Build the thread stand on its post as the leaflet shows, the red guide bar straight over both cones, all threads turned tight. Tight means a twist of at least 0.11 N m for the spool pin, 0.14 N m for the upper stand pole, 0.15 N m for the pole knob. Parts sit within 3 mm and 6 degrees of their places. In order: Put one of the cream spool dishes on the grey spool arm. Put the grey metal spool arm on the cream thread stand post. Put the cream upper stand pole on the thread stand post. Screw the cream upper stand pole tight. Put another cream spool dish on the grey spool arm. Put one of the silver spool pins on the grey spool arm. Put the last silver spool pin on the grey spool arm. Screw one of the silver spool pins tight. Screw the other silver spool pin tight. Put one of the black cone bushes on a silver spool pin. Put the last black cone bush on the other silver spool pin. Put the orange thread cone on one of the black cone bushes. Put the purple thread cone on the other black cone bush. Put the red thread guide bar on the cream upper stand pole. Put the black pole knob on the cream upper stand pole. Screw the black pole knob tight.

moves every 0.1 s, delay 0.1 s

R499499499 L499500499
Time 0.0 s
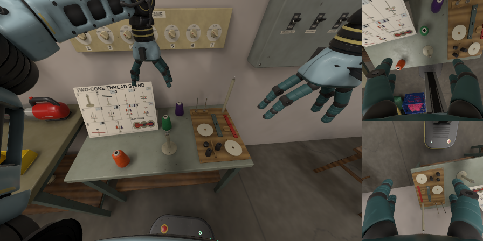C547 R569549305500600500400500507112t519434631i519566631m481566631r481434631e607503239 L473557355500600500600500493112t519566631i519434631m481434631r481566631e426516295

R499497499 L499497499
R499490499e499491501 L499490499e502492501
R499481499e499482501 L500480498e502483500
R500472498e499475501 L500472498e502475500
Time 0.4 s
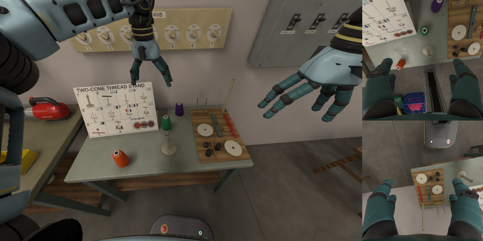C547 R569548305500600500400500507112t519434631i519566631m481566631r481434631e607503239 L472557355500600500600500493112t519566631i519434631m481434631r481566631e427516295

R500470498e499473501 L500470498e502474501
R500470498e499472501 L499470499e502474501
R499475499e500473502 L499475499e501475501
R499483499e501478502 L499483499e499479501
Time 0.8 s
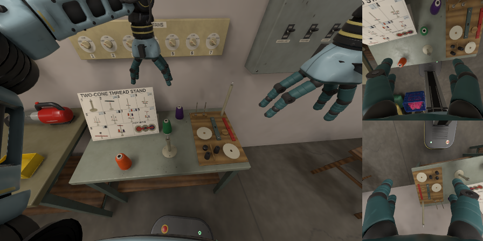C547 R569547305500600500400500507112t519434631i519566631m481566631r481434631e607503239 L473555355500600500600500493112t519566631i519434631m481434631r481566631e427516295

hold
hold
hold
hold
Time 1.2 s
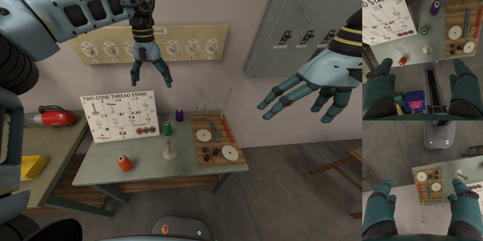C547 R569549305500600500400500507112t519434631i519566631m481566631r481434631e607503239 L473557355500600500600500493112t519566631i519434631m481434631r481566631e426516295

B502497502
R499499499 B509489506
B517477513
L504501502 B525467519
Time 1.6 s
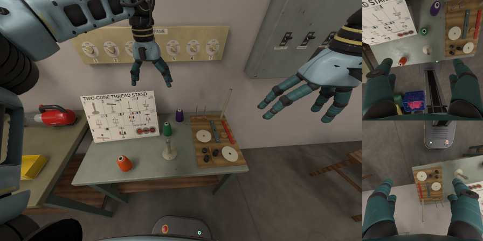C547 R569549305501600500400501507112t519434631i519566631m481566631r481434631e608503239 L473557356501600501600499493112t519566631i519434631m481434631r481566631e427516296

B532459523
B537453526
B538450528
B537452528
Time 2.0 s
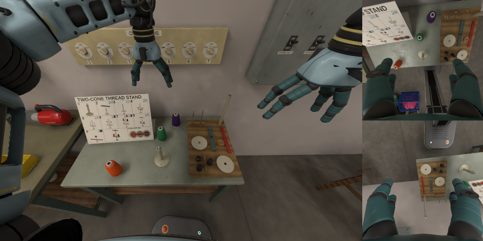C547 R569549305500600500400500507112t519434631i519566631m481566631r481434631e604503237 L473558356500600500600500493112t519566631i519434631m481434631r481566631e425516294

B535456525
B530461522
B523469517
B515480511
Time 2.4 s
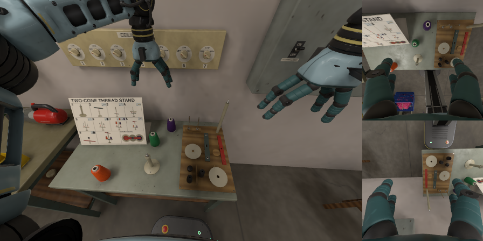C547 R568549305500600500400500507112t519434631i519566631m481566631r481434631e605503237 L472557355500600500600500493112t519566631i519434631m481434631r481566631e424516294

hold
hold
hold
R499499498 B500499500
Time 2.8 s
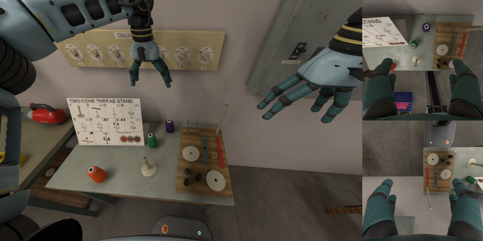C547 R568549304500600500400500507112t519434631i519566631m481566631r481434631e607502239 L472557355500600500600500493112t519566631i519434631m481434631r481566631e425515294

R508502501
R516503501501501501500e504503495
R523503499502502501500e507505488
R529504495503502500500e510508482
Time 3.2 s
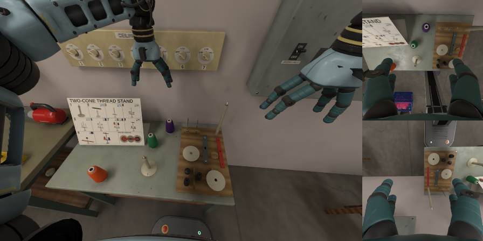C547 R571550305499600500400499507112t519434631i519566631m481566631r481434631e607503238 L473558355500600500600500493112t519566631i519434631m481434631r481566631e426516294

R536506492504502500500e512512478
R543511490504502501500e515517475
R548517489504501502500e517522473
R549525487503499504500e519527472
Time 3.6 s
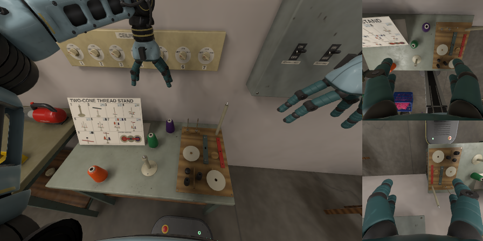C547 R584552303498600505401497510112t519434631i519566631m481566631r481434631e613507231 L473557355500600500600500493112t519566631i519434631m481434631r481566631e427516295

R545533486503496505500e520533474
R537540485502493506500e520539477
R526547487502488506500e520544483
R513553491502484506500e519548490
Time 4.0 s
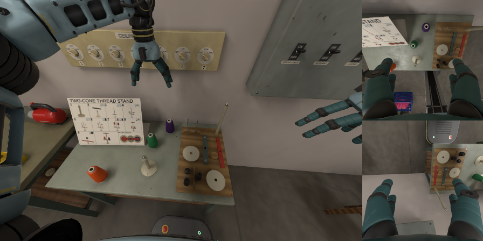C547 R599564299490599508401489504112t519434631i519566631m481566631r481434631e619519221 L473557355500600500600500493112t519566631i519434631m481434631r481566631e426516295

R499557495502479506500e518550499
R485559500503474506500e516552508
R472557504503469505500e514551518
R461552507504465503500e511545527
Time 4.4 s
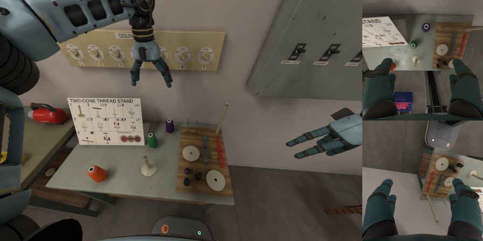C547 R598584298479597507404481479112t519434631i519566631m481566631r481434631e625536219 L473557355500600500600500493112t519566631i519434631m481434631r481566631e426516295

R453546508504462501500e508537534
R450540508505460498500
R450535506505460496500e501522540 Le502501501
R453529504506460495500e499515540
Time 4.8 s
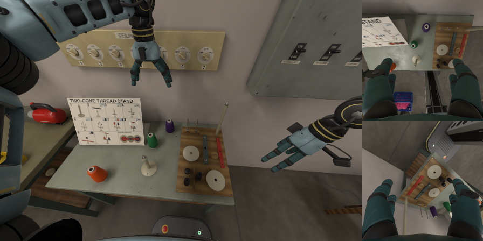C547 R583599301476597501424482438112t519434631i519566631m481566631r481434631e628549229 L472557355500600500600500493112t519566631i519434631m481434631r481566631e426516295

R459524501506461493500e496505539 Le501501501
R465521498505463491500e495499538
R474517497504467490500e494493533 Le502500501
R480514496504471490500e493491528
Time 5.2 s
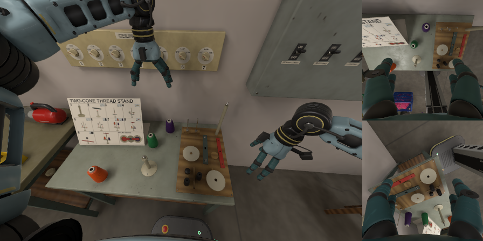C547 R570608301485599498458492410112t519434631i519566631m481566631r481434631e628553242 L473558355500600500600500493112t519566631i519434631m481434631r481566631e426516295

R487512497503475490500e493489523
R492509496503480492500e493490519
R496506497502484493500e494490515
R498503498501489495500e498492508
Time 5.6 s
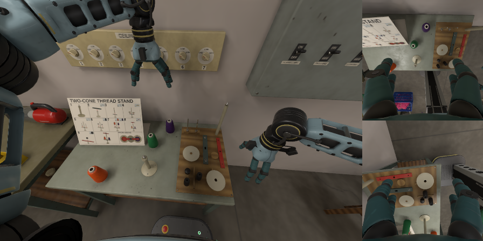C547 R566613301496600499485499401112t519434631i519566631m481566631r481434631e626550251 L473558355500600500600500493112t519566631i519434631m481434631r481566631e426516295

R498502498
hold
hold
hold
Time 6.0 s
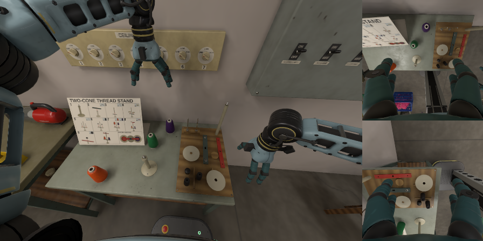C547 R565613300500600500493500400112t519434631i519566631m481566631r481434631e625547253 L473557355500600500600500493112t519566631i519434631m481434631r481566631e426515295

hold
hold
R499499499
hold
R498499499
hold
R499499499
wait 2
L500500498
L502504499500497501500
L506512499500491501500
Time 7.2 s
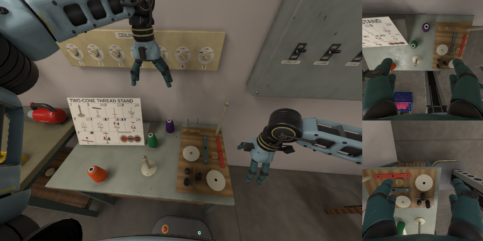C547 R565613300500600500493500400112t519434631i519566631m481566631r481434631e625547253 L473557355500600500600500493112t519566631i519434631m481434631r481566631e426515295

L511522500500484502500e507511509
L518532499500477503500e510517512
L524542498501470504500e513522515
L529550496502464504500e515526516
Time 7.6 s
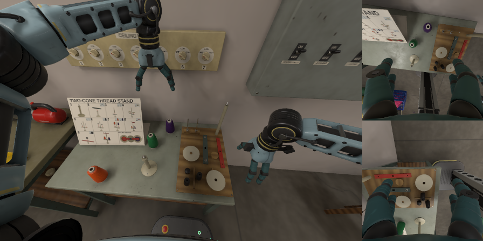C547 R565613300500600500493500400112t519434631i519566631m481566631r481434631e625547253 L476564355498600500600502509112t519566631i519434631m481434631r481566631e428518297

L534556492503460504500e518530517
L538560488504457503500e519533516
L542561483504455501500e520536515
L544561478504455499500e520538513
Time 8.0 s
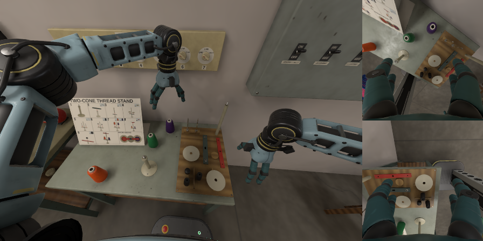C547 R565613300500600500493500400112t519434631i519566631m481566631r481434631e625547253 L487582354492600500585507552112t519566631i519434631m481434631r481566631e434528302

L544558475504456498500e519539510
L542552472503458496500e518536508
L539545471503461495500e517533506
L534537472502465495500e512530503
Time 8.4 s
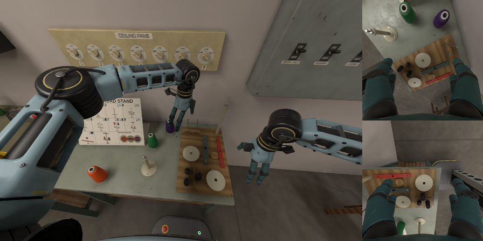C547 R565613300500600500493500400112t519434631i519566631m481566631r481434631e624547253 L502603346493600500548503588112t519566631i519434631m481434631r481566631e441540306

L528530476501471495500e511526502
L521521481500479496500e510518501
L514513487500486497500e506511500
Le503507500
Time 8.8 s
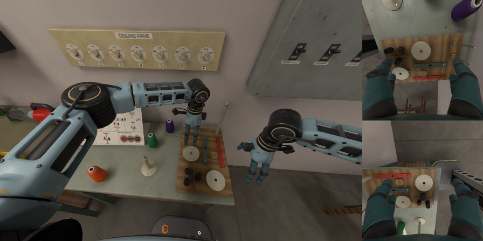C547 R565613300500600500493500400112t519434631i519566631m481566631r481434631e624547253 L513614338498600500513500599112t519566631i519434631m481434631r481566631e445549307

L502502496
L499500498
hold
hold
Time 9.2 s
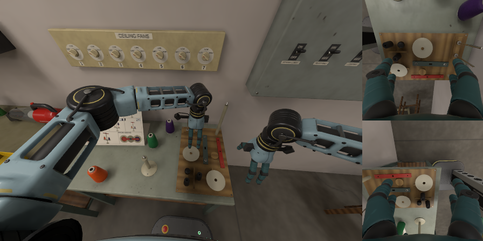C547 R565613300500600500493500400112t519434631i519566631m481566631r481434631e624547253 L516616337500600500507500600112t519566631i519434631m481434631r481566631e445551307

hold
hold
L498499499
L497499499
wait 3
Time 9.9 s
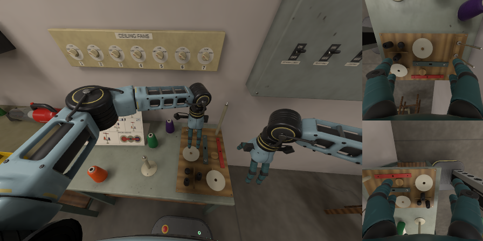C547 R565613300500600500493500400112t519434631i519566631m481566631r481434631e624547253 L515616337500600500507500600112t519566631i519434631m481434631r481566631e445551307

L499508498500504500500t500497500i500504500m500504500r500496500
L498519498500509500500t500495500i500505500m500505500r500495500
L498536498500517500500t500495500i500505500m500505500r500495500
L497549499500523499500t500496501i500506502m500506502r500494502
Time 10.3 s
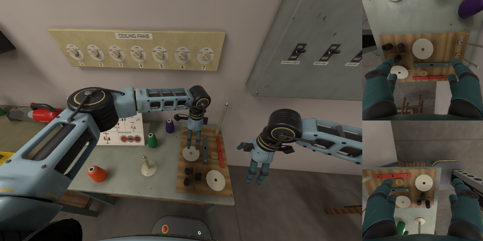C547 R565613300500600500493500400112t519434631i519566631m481566631r481434631e624547253 L515619336499600500513500599109t519562631i519438631m481438631r481562631e445552307

L497558498500527499500t500486503i500521504m500521504r500478504
L497560498500528499500t500495501i500507502m500507502r500493502
L497559498501525500500t500489502i500516502m500516502r500484502
L498553498501520500500t500507498i500490497m500490497r500511497
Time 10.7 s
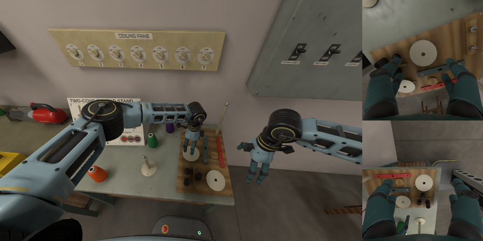C547 R565613300500600500493500400112t519434631i519566631m481566631r481434631e624547253 L514639336500600499543501590087t519553633i519450634m481450634r481550634e447561307

L498536498501512500500r500511497
L499518499501506499500
hold
hold
